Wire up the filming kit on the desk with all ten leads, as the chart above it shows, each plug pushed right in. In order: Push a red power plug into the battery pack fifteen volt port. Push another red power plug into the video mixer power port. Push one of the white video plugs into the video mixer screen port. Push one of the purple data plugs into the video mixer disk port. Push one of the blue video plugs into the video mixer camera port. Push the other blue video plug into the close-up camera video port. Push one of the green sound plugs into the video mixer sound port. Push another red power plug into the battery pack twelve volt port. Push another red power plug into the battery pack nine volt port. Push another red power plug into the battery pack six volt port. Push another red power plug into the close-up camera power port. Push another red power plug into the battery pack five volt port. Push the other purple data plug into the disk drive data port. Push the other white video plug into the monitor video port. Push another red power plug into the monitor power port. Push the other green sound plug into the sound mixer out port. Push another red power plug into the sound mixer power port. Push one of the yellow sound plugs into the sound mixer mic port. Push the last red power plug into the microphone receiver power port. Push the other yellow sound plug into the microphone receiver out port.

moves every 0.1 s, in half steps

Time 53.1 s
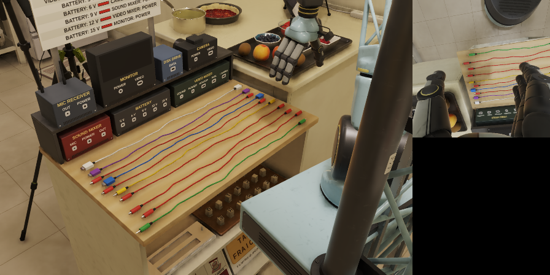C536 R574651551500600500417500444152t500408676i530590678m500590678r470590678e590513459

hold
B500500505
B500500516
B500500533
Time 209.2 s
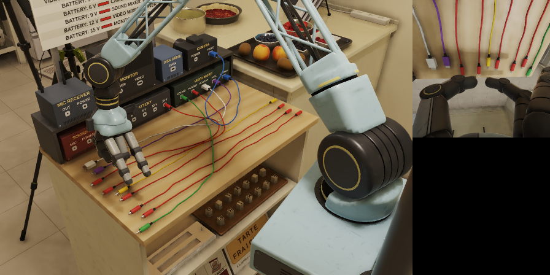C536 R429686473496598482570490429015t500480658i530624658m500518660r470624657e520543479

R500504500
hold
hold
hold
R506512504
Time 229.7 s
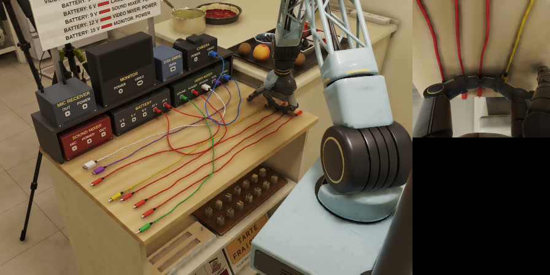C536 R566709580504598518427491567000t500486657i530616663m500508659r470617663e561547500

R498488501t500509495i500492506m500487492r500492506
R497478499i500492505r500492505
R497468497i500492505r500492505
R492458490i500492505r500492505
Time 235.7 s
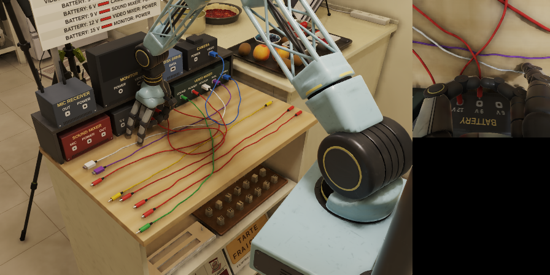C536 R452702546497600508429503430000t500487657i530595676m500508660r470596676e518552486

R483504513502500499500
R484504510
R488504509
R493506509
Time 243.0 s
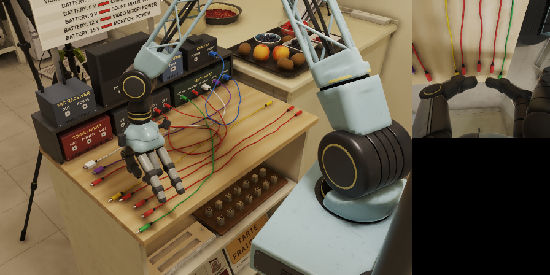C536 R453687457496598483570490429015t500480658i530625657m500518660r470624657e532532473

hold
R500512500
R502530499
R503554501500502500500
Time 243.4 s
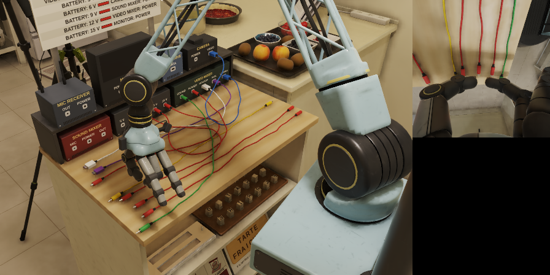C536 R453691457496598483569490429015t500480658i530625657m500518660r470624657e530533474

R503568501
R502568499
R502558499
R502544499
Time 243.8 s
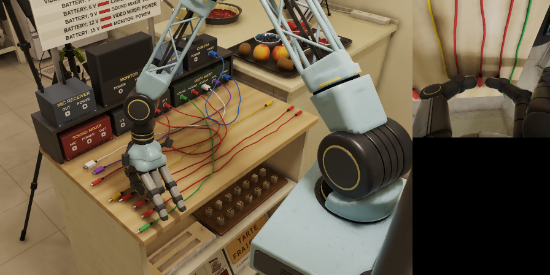C536 R453704457496598482569490428015t500480658i530625657m500518660r470624657e522540478

R502532499
R500522500
R500514500
R501508502
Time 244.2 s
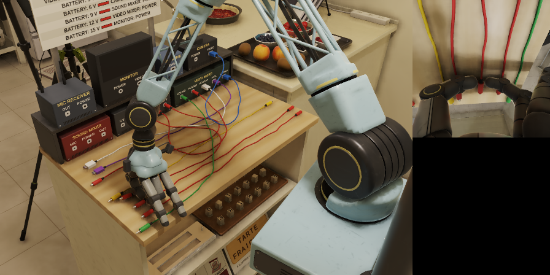C536 R453708457495598483569491428014t500480657i530625657m500518660r470624657e519543479

R500506500
hold
Rt500499502
hold
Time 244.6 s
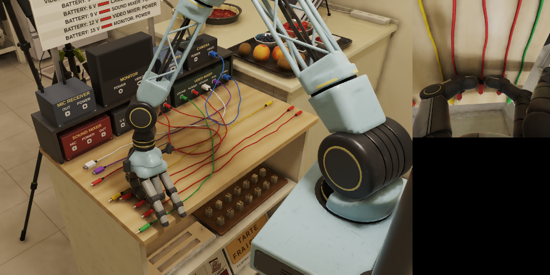C536 R453709457495598483569491428014t500481657i530625657m500518660r470624657e519543478

hold
R502504499
Rt500498503
Rt500502501m500497500
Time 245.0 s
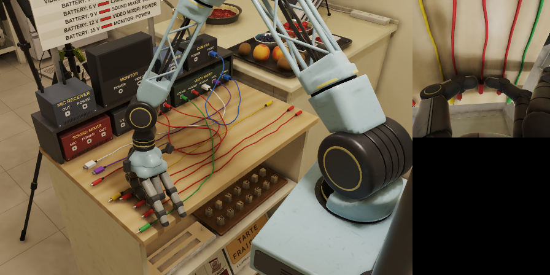C536 R453708457495598483569491428013t500481657i530625657m500518660r470624657e519543478

Rt500504501m500495500
hold
Rt500503501m500495500
Rt500503501m500495500
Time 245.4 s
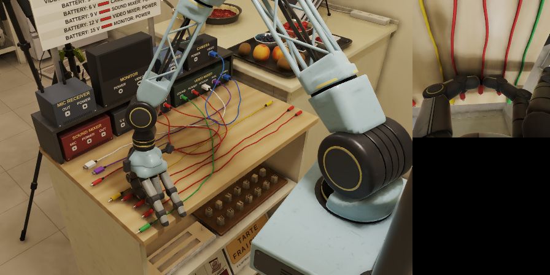C536 R453709457495598483569491428005t500485657i530625657m500513660r470624657e519543478

Rt500503501m500495500
Rt500499500m500498499r500500501
Rt500504498i500497503m500492496r500498502
Rt500507496i500493506m500487492r500493506
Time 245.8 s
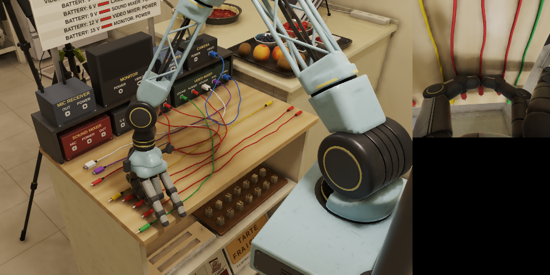C536 R453709457495598483569491428000t500486657i530623658m500509659r470623659e519543478

Rt500508496i500491508m500487492r500490508
R501500497i500492506m500489494r500492506
R501492497t500508497i500492506m500488493r500496503
R502482499i500494504r500499501
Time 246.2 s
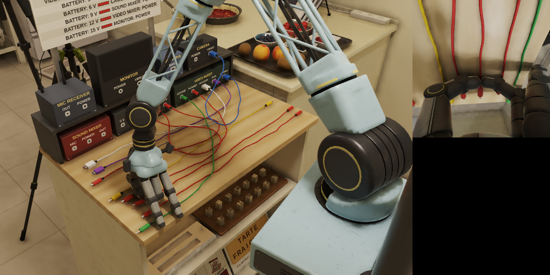C536 R453708457495598483569491428000t500487657i530609669m500508659r470608670e519543478

R503474503t500505498i500498502m500491495r500500499
R507466508t500503499m500494497r500500499
R512454510i500501499r500499501
R516452513i500499500r500493504
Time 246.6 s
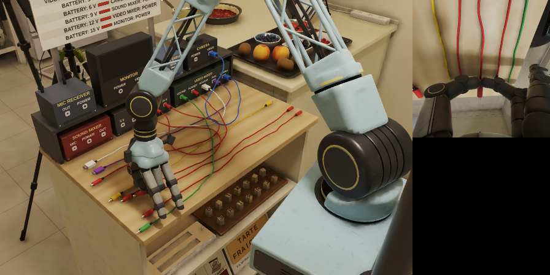C536 R455700458495598483569491428000t500487657i530607670m500508660r470608670e525539477

R516458513t500504498i500497502r500493504
R510470509t500505498i500496502m500492496r500497502
R506480504t500504498i500495503m500493496r500497501
R503490503i500497501m500494497
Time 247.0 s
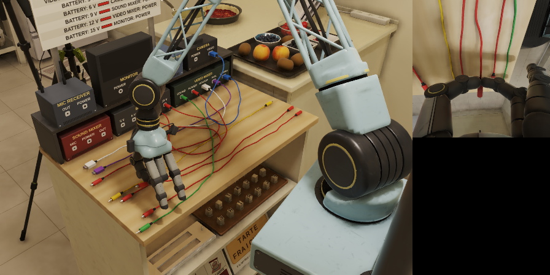C536 R457694460495598483569491428000t500487657i530603673m500508660r470601674e531535477

Ri500497501r500498501
Ri500497501r500497501
Ri500496502r500496501
Ri500495502r500497501
R502492499500502500500r500498501
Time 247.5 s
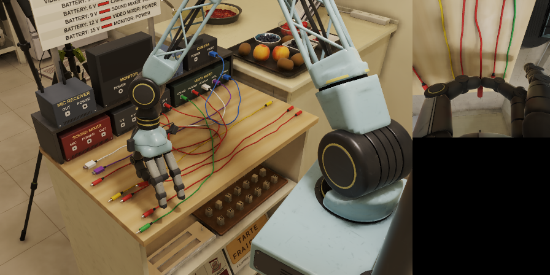C536 R457694460496598483569491428000t500487657i530597675m500509660r470596676e531535477

R502478499500504500500
R504460501501510502500e522470473
R506444504501520502500
R507434508503528501500m500493496
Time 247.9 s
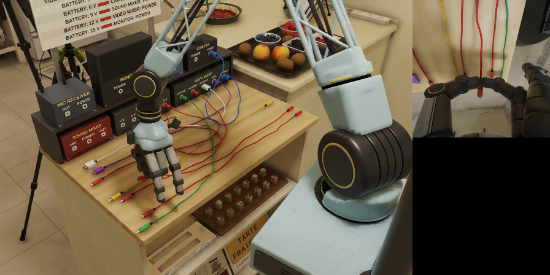C536 R458689460494598483565491425000t500487657i530595676m500509660r470595676e536529472

R509428512504534499500t500505497m500491495
R508428521504538499500t500506497m500490495
R506430528504538499500t500507496m500489493
R506436534502538499500t500508496m500487493
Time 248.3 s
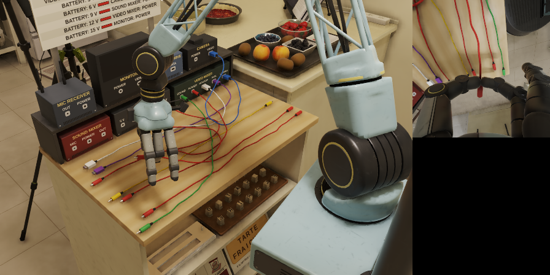C536 R459674464490599488544493411000t500487658i530595676m500508660r470595676e544519460

R505446537502538499500t500509495m500486491
R503456544504538499500
R501464549504538499500
R500472551504538499500
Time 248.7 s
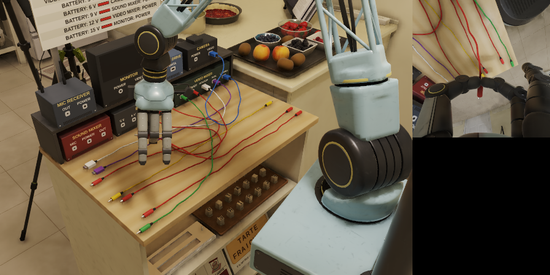C536 R460662473488599494515495401000t500488658i530595676m500508660r470595676e548514452

R501480555504538499500
R499488556504538499500
R495492557503538497500
R498496558505538496500
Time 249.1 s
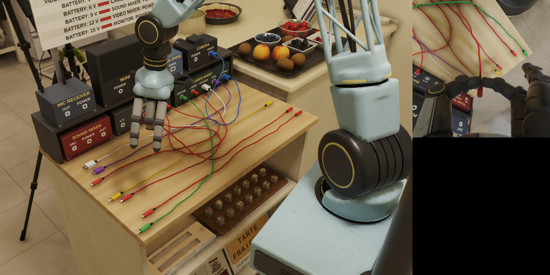C536 R459660484488599499488497401000t500488658i530595676m500508660r470595676e547514451

R496496559505538496500
R495498557503538497500
R494498560503538497500
R493502562503538497500
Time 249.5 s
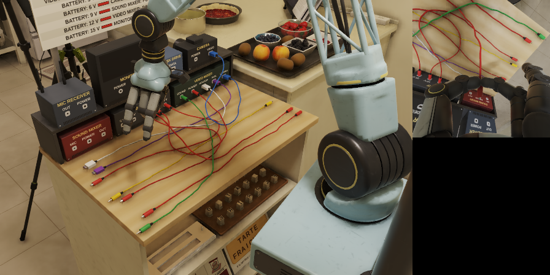C536 R458659497491600503461500408000t500488658i530595676m500508660r470595676e543516453

R492504560503538497500
R490512561503538497500
R488518562503538497500
R487532564503532497500
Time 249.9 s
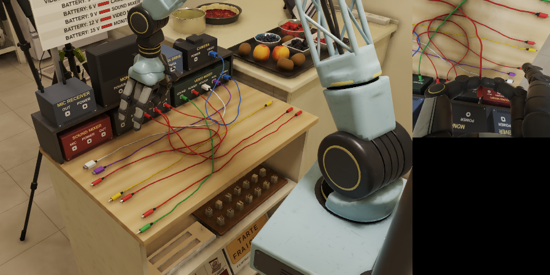C536 R456661510495600506438502422000t500488658i530595676m500508660r470595676e537520457

R484548568504524499500
R485568569502516499500
R484582566
R483592557
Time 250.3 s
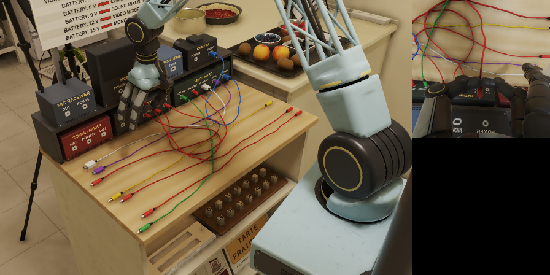C536 R453671522497600507428503430000t500488658i530595676m500508660r470595676e528530468

R482596551
R482592543
R483582534
R484566525
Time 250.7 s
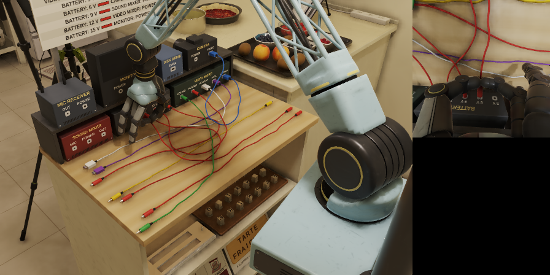C536 R449690532497600507428503431000t500488658i530595676m500508660r470595676e519544479

R487550517
R490534512
R494522507t500507496i500499500m500488493r500499500
R495510504t500505497i500499501m500492495
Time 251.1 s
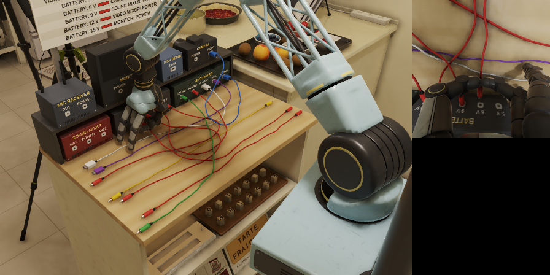C536 R447700535497600508428503430000t500488658i530595676m500508660r470594676e516550483

R498504501502500499500t500504498m500493496
hold
hold
hold
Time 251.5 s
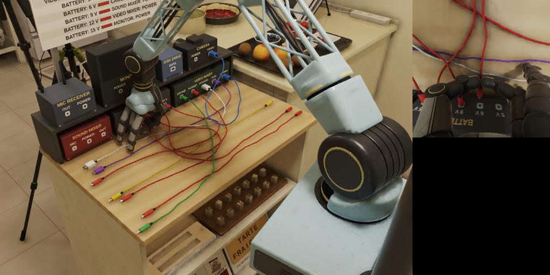C536 R446701536497600508428504430000t500487658i530594677m500508660r470594676e515550482

R500500500
hold
R497502503
R491502510
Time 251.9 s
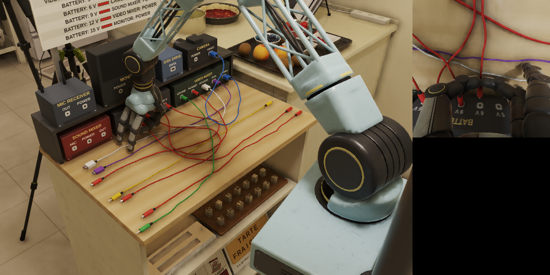C536 R446701536497600508428504430000t500487658i530594677m500508660r470594676e515550482

R486502514
R482502515
R482502515
R486502514
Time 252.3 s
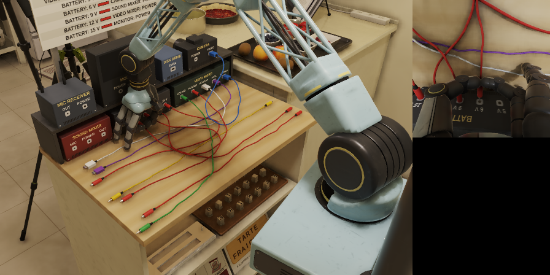C536 R442702539497600508428504430000t500487658i530594677m500508660r470594676e513553484

R489504510
R491506510
R491506510
R493502509
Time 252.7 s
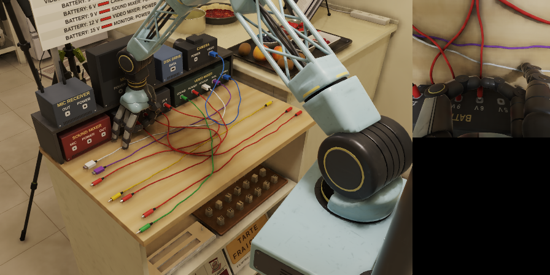C536 R441703541497600508428504430000t500487658i530594677m500508660r470594676e512556485

R495500504501498502500
R496498501i500501499m500492496r500501500
R499494503503498503500t500506497m500491495
R499492503503496503500t500507496m500490494
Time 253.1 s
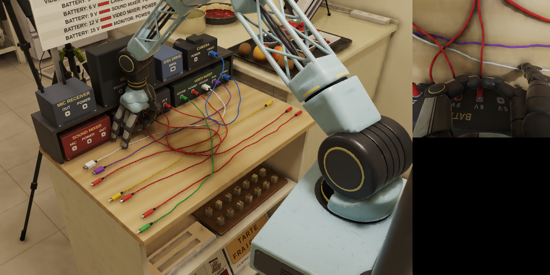C536 R440703541496599509429504430000t500487658i530595676m500508660r470595676e512556485

R499490503503496503500m500488493
R497490503t500508495m500487492
R497488503503496503500t500509495m500485491
R494486502
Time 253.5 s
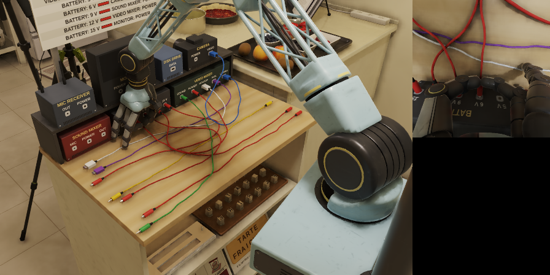C536 R440701541494599511431504428000t500487658i530595676m500508661r470595676e513554485

R495486504
R494492502501498502500t500510494
hold
hold
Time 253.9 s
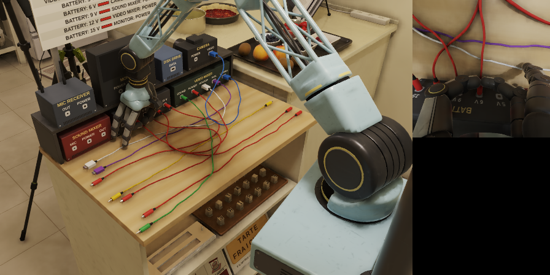C536 R440700542494599511431503427000t500487659i530595676m500508661r470595676e514553485

R493492505503496503500
R489490510507492506500
R486488514507492506500
R484490514
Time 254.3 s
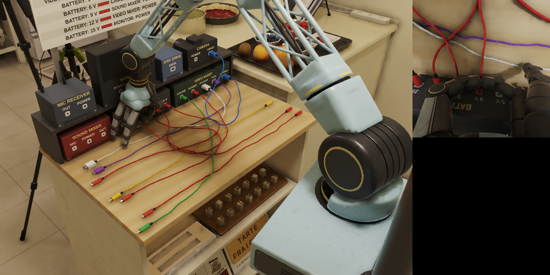C536 R439700542491599513434504425000t500487659i530595676m500509661r470595676e515553485

R487492511503498503500
R487494511
hold
hold
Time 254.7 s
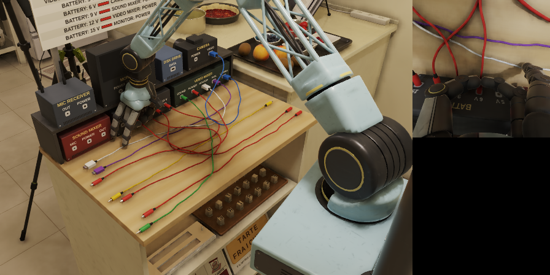C536 R439700542491599513434504425000t500487659i530595676m500509661r470595676e515553485

R493494505
R498494501
R498494501t500506495i500508496m500490493r500508496
Rt500499498i500520489m500501497r500519490
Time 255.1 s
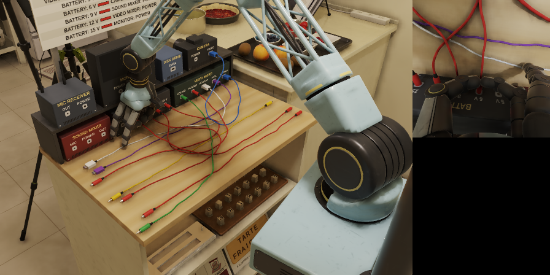C536 R439700542490599513434504425000t500487659i530597675m500508661r470596676e515552484

Rt500494499i500522487m500508499r500522486
Rt500493500i500516489m500509500r500520486
Rt500493500i500512490m500508501
Rt500494500i500508493r500510492
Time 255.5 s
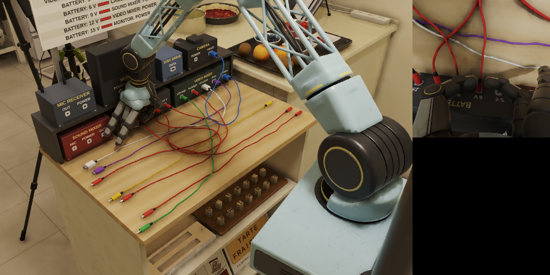C536 R439699543490599514434504425014t500480658i530621660m500517660r470620661e515552484

R503500501t500498500m500501500r500505496
R502498499t500501500r500503497
R501490497
R504482492
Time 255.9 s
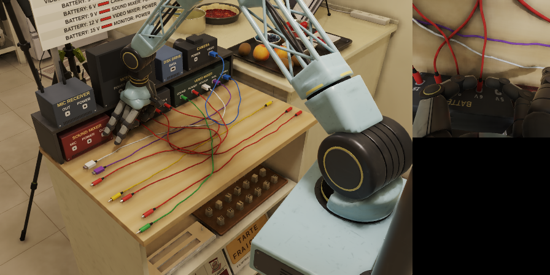C536 R439698542490598514435504424015t500480658i530624657m500518660r470622659e515551484

R511474490r500503497
R520468486r500504496
R531452485
R541436483
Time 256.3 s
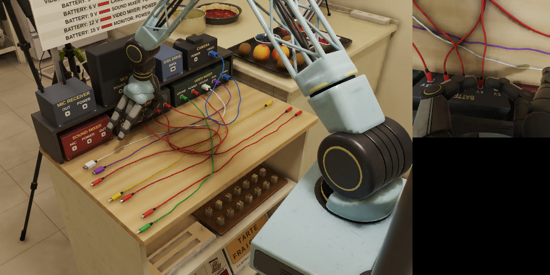C536 R443692540490598514435504424014t500480658i530624657m500518660r470622660e520545481

R552418485
R560410489498502501500
R571410497497510499500
R580416505497520499500
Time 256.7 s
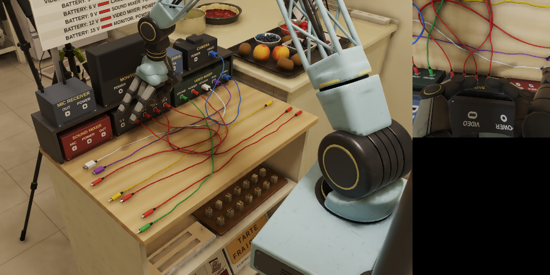C536 R457672538490598515431504427014t500480658i530624657m500518660r470622660e532532473

R586428513498530501500
R593436521498534501500
R601452525496538501500
R603466524496540501500
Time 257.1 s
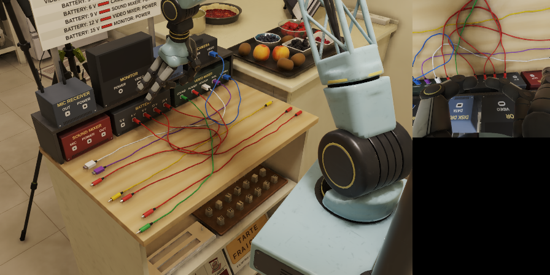C536 R474661542492598516418502443014t500480658i530624657m500518660r470622660e543522465

R604480522498540501500
R602488522498540501500
R600494523498540501500
R600500523498540501500
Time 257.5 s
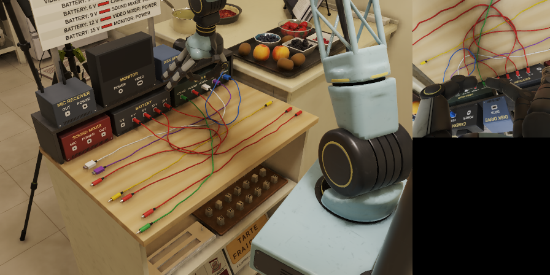C536 R497658547495599516404500472014t500480658i530624657m500518660r470622660e550518461

R596502524498540501500
R596502524498540501500
R597504526500540500500
R597502526501540502500
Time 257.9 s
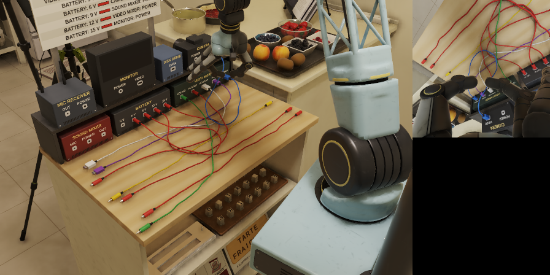C536 R515659552498599516400499497014t500480658i530624657m500518660r470622660e555517461

R595502527501540502500
R599502527500540500500
R598502528500540500500
R600502529501540502500
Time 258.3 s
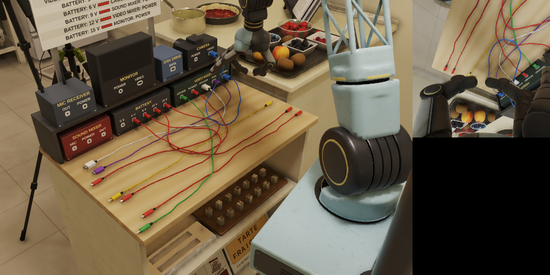C536 R537659559502599516404497529014t500480658i530624657m500518660r470622660e559517462

R601504531501540502500
R604510534501540502500
R602520535500538500500
R600536536502538499500
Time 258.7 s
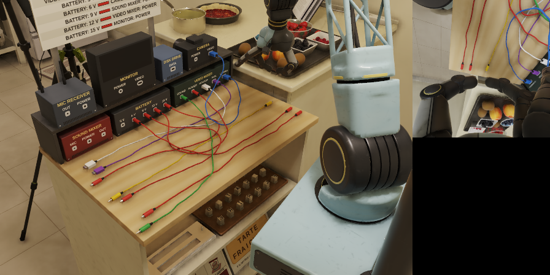C536 R556661565504599515414496552014t500480658i530624657m500518660r470622660e563519466

R590556535503534501500
R574572533503530501500
R551580524502522499500
R529578515502516499500
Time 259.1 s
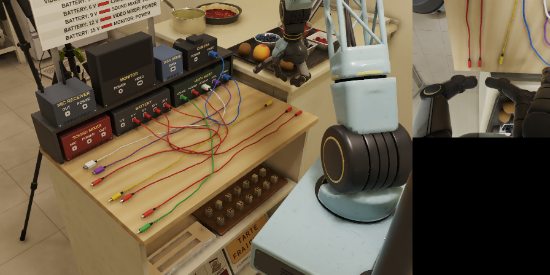C536 R572677572507599515429495570014t500480658i530624657m500518660r470622660e565527478

R512562510
R507546506
R499530504
R498520501500500500500
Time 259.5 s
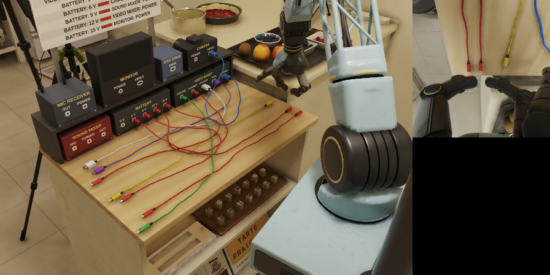C536 R573686574507599515430494571014t500480658i530624657m500518660r470622660e564532485

R498508501
R500504500
hold
hold
hold
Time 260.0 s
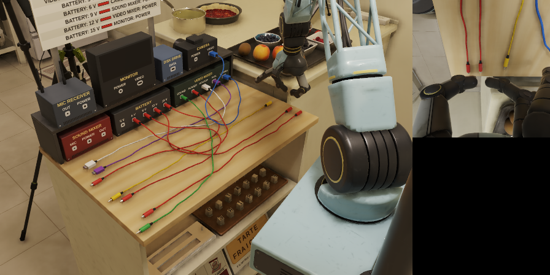C536 R573687574507599515430495572014t500480658i530624657m500518660r470622660e564533486

R497512499
R497530499500498500500
R496556501500494500500
R496570501500494500500
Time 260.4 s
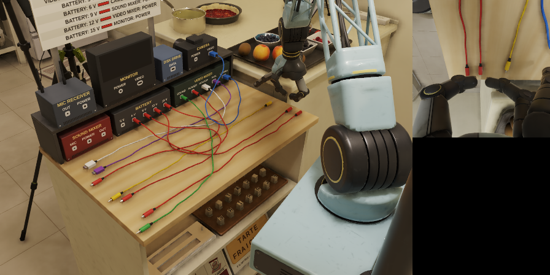C536 R572693574507599515429495570014t500480658i530624657m500518660r470622660e564536489

R498570501500496500500
R498560501
R500544500502498499500
R499534498
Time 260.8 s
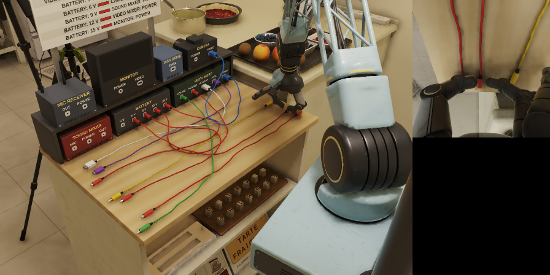C536 R572705574507599515428495569014t500480658i530624657m500518660r470622660e564543496

R499522498
R499516498
R500508500
R500506500
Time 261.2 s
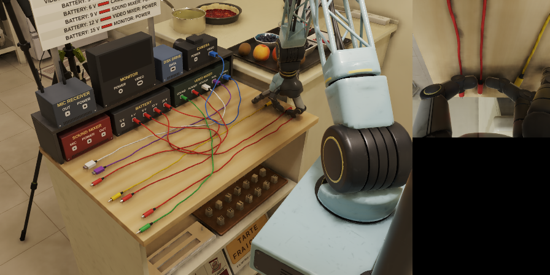C536 R572709574507599515427495569014t500480658i530624657m500518660r470622660e563545498

hold
hold
hold
hold
Rt500503500m500496500r500503497
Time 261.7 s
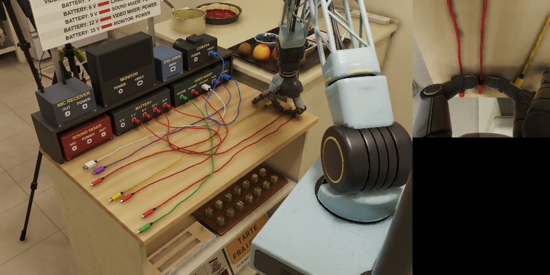C536 R572709574508599515427495569014t500481658i530624657m500518660r470622660e563545498

Rt500505500m500495500
Rm500495500
Rt500504501m500495500
Rt500503501m500495500
